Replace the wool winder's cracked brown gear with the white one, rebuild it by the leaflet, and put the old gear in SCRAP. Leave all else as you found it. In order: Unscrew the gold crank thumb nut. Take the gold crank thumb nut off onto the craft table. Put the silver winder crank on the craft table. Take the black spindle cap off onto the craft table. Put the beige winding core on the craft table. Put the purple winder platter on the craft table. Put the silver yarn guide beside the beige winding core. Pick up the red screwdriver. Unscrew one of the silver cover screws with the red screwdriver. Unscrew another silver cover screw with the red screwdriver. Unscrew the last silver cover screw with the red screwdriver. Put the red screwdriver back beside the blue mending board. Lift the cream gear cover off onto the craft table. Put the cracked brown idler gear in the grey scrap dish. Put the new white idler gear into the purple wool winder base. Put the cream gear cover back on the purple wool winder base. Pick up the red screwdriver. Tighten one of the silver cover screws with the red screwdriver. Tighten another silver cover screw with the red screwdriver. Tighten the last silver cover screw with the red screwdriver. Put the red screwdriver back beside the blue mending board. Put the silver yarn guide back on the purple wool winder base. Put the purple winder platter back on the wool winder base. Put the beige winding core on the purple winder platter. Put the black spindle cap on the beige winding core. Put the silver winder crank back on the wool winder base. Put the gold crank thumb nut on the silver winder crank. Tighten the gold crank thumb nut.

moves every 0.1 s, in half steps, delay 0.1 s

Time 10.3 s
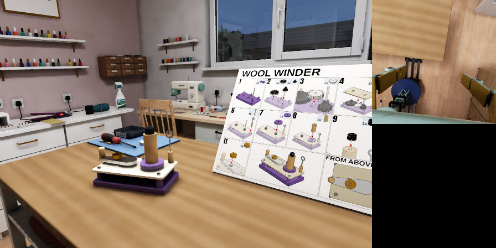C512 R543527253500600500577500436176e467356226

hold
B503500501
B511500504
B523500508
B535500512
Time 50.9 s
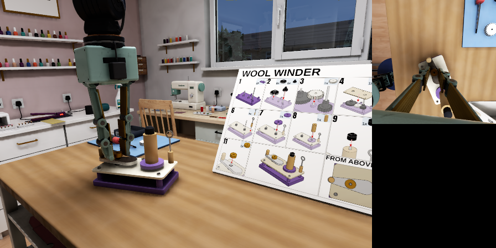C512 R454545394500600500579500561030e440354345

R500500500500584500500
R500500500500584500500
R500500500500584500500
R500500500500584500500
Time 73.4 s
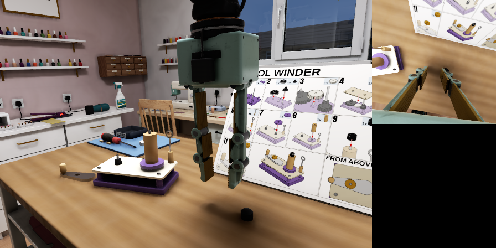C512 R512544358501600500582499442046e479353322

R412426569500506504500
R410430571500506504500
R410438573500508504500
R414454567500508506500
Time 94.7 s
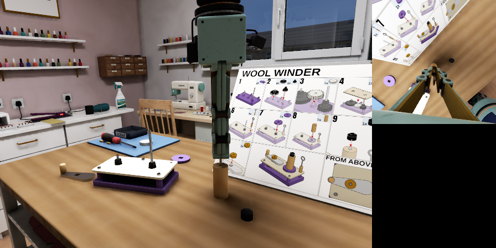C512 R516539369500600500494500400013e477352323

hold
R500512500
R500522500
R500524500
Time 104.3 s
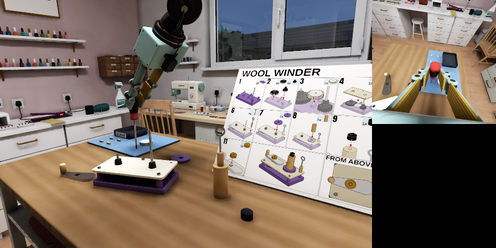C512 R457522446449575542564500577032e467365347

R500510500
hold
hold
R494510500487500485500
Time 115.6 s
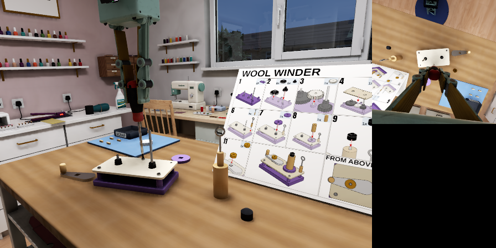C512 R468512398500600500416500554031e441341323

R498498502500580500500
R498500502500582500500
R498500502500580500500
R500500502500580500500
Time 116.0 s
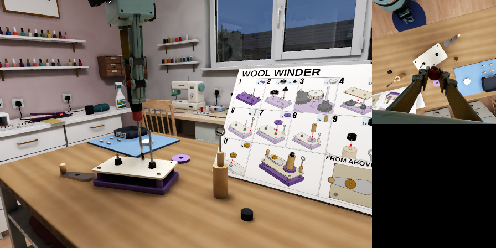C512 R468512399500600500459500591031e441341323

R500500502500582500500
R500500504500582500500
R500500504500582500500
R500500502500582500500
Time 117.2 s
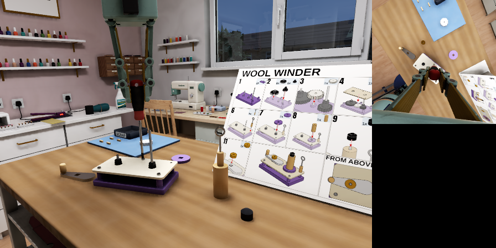C512 R469512400500600500599500517031e441341324

R504500500500582500500
R502500500500582500500
R502500498500582500500
R502498498500582500500
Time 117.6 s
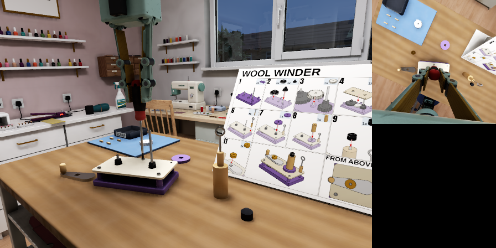C512 R469512400500600500590500457031e442341324

R502498498500582500500
R502500498500582500500
R502500498500582500500
R500500498500582500500
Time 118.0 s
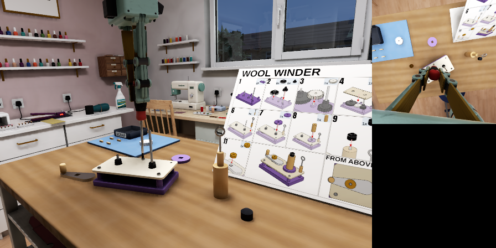C512 R470512399500600500549500413031e442341324

R500500498500582500500
R500500498500582500500
R500500498500582500500
R500498498500582500500
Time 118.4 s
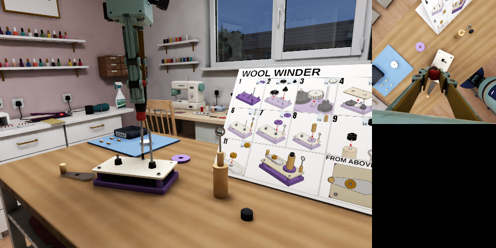C512 R470512399500600500491500400031e442341323

R500500498500572500500
R500504498500542500500
R500508498500504500500
R500504500500462500500
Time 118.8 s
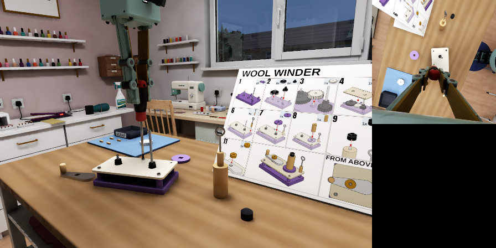C512 R470512399500600500451500413031e442341323

R500504502500430500500
R500504502500418500500
R498504502500416500500
R498504502500416500500
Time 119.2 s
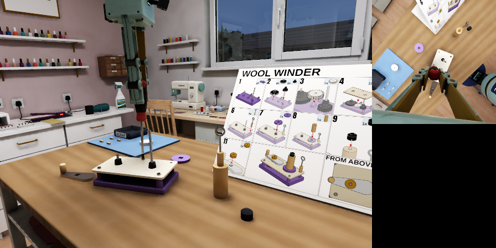C512 R470512399500600500498500400031e442341324

R498504504500416500500
R498504504498418500500
R500504502500416502500
R498504500500416502500
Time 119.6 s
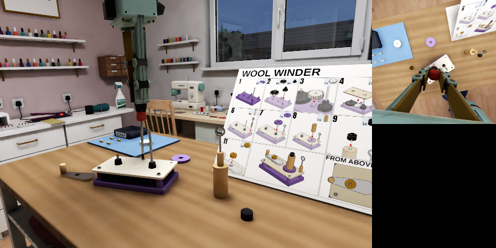C512 R469512400501600500556499417031e442341324

R498504500500416502500
R496504502500418500500
R496504502500416500500
R498504500500416500500
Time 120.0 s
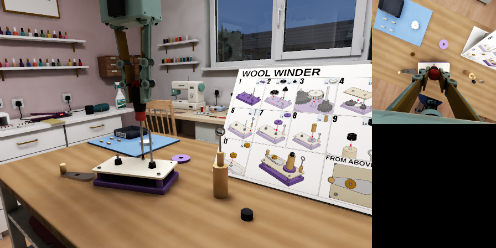C512 R469512400500600500593500464031e441341324

R498504500500416502500
R498504500500418502500
R498504500500418500500
R496504498500416500500
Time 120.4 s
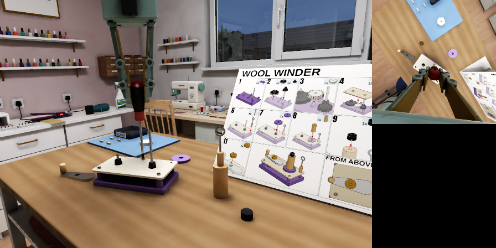C512 R469512400500600500597500524031e441341324

R498504498500416500500
R498504498500416500500
R498504498498416500500
R498504498500416500500
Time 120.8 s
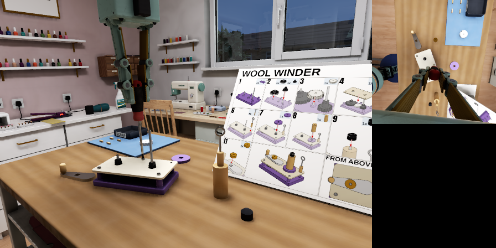C512 R468512400500600500565500576031e441341324

R500504498500416500500
R500504498500416500500
R500504498500418500500
R500504498500416500500
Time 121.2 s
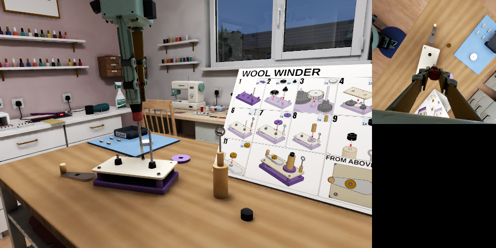C512 R468512399500600500510500600031e441341324

R500504496500416500500
R500504498500416500500
R502504498500416500500
R502504498500416500500
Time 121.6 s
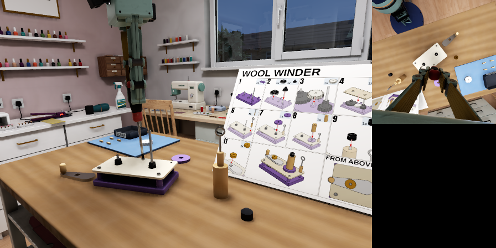C512 R468512399500600500451500587031e441341323

R502504498500418500500
R502504498500432500500
R500504500500464500500
R500504500
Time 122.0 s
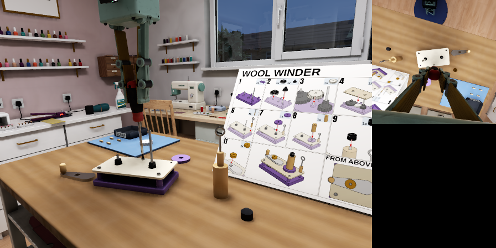C512 R468512398500600500414500550031e441341323

hold
hold
R500500500
R500496500500504500500
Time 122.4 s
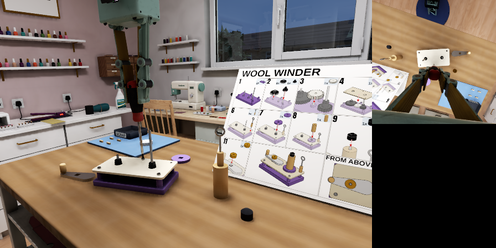C512 R468512398500600500413500550031e441341323

R500496500500532500500
R498496500500564500500
R498498502500582500500
R498500502500584500500
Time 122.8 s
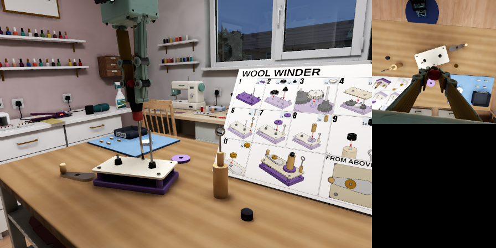C512 R468512398500600500433500574031e441341323

R500500502500582500500
R500500502500580500500
R500498502500580500500
R500500502500582500500
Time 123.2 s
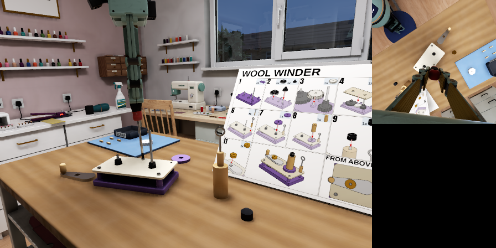C512 R468512399500600500487500599031e441341323

R500500502500582500500
R500500504500582500500
R500500504500582500500
R502500502500582500500
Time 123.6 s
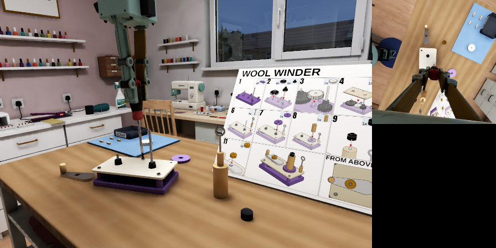C512 R468512399500600500547500588031e441341323

R502500502500582500500
R502498502500582500500
R502500502500582500500
R502500500500582500500
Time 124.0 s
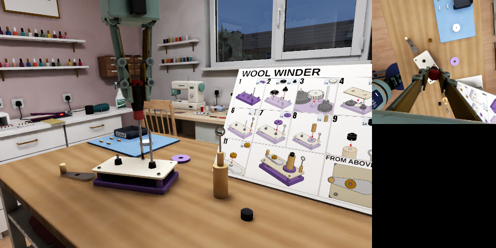C512 R468512400500600500589500546031e441341324

R502500500500582500500
R502498500500582500500
R502500500500582500500
R502500500500582500500
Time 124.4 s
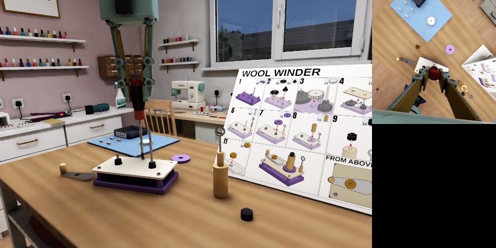C512 R469512400500600500599500486031e441341324

R502500500500582500500
R502498498500584500500
R502500498500584500500
R502500498500582500500
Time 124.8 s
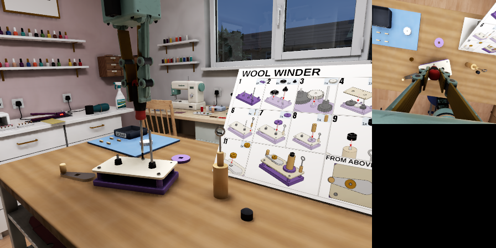C512 R469512400500600500573500431031e441341323

R502500498500582500500
R502500498500582500500
R500500498500582500500
R500500498500582500500
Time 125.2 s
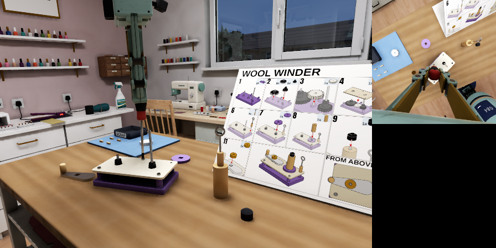C512 R470512399500600500520500402031e442341323

R500498496500582500500
R500498496500582502500
R500500498500572502500
R500504500500542500500
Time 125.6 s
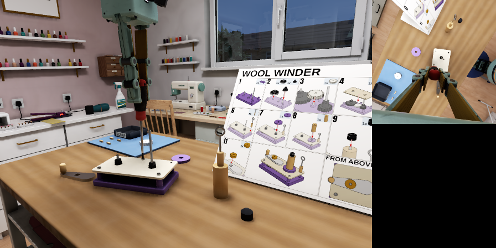C512 R470512398500600500461500408031e442341323

R498508500500502500500
R498506500500460500500
R500504502500430500500
R500504502500418500500
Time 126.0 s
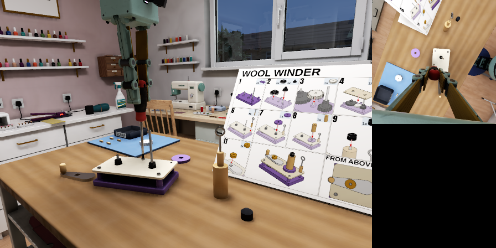C512 R470512399500600500468500405031e442341323

R500504502500416500500
R500504502500416500500
R500504502500416500500
R498504502498416500500
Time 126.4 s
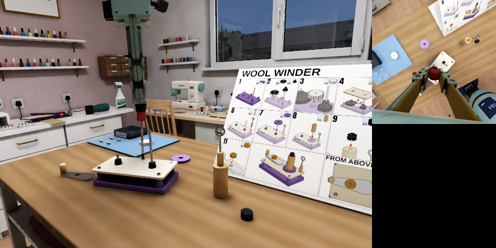C512 R470512399500600500529500404031e442341323

R498504502500416500500
R498504502500416500500
R498504502500416500500
R498504502500416500500
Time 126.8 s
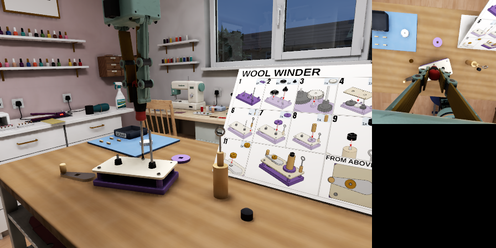C512 R469512400500600500578500438031e442341324

R498504500500416500500
R498504500500416500500
R498504500500416500500
R498504500498416500500
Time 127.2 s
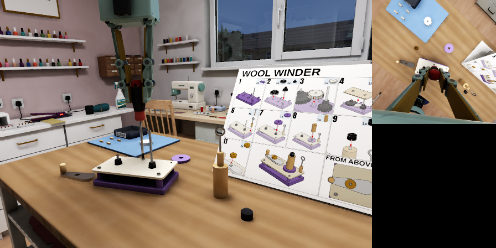C512 R469512400500600500600500494031e441341324

R498504500500416500500
R498504498500416500500
R498504498500416500500
R498504500500416500500
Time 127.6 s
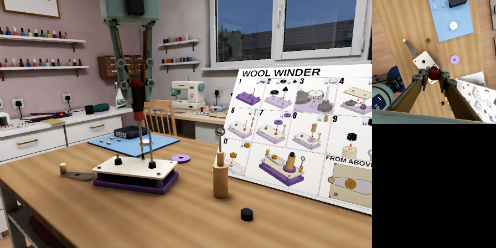C512 R468512400500600500585500553031e441341324

R498504498500416500500
R498504498500416500500
R498504498500416500500
R500504498500416500500
